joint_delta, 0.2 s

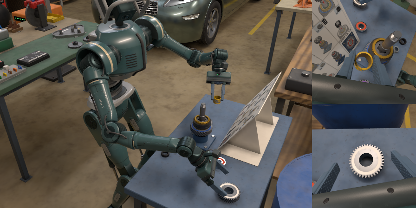R joints 41 28 -29 67 -136 49 -6, 688 -280 868, 70 20 -68, 27 -96 0, 106. L joints 48 32 -38 103 -107 76 -21, 514 66 1006, 26 -65 -71, -93 -37 -1, 34. Torso joints 415. Base. Camera 894 -1123 1756, -43 72 -54, 86 51 -1

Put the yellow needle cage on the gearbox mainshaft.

L551466487523491534572496 B500500500
